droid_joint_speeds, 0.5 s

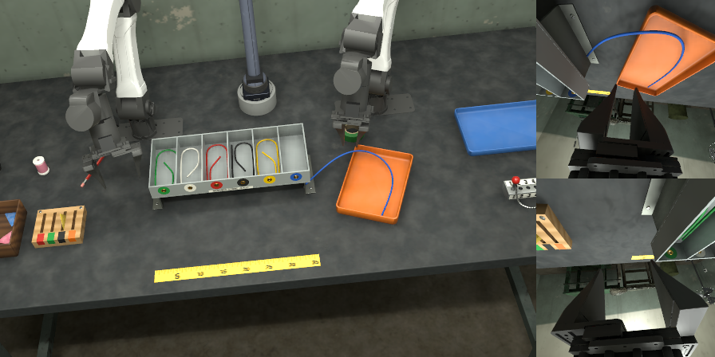R joints -8 -23 126 44 77 -20, 325 -312 120, 54 15 -83, -27 96 0, 75. L joints 24 -27 130 48 92 9, 272 205 106, 45 -16 -88, 25 97 -5, 27. Camera 1309 38 1225, -65 -2 -76, 7 99 -8

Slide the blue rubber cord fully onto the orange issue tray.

[0.00, 0.00, 0.00, 0.00, 0.00, 0.00, 0.00, 0.09, 0.00, 0.26, -0.14, -0.49, -0.80, 0.64]
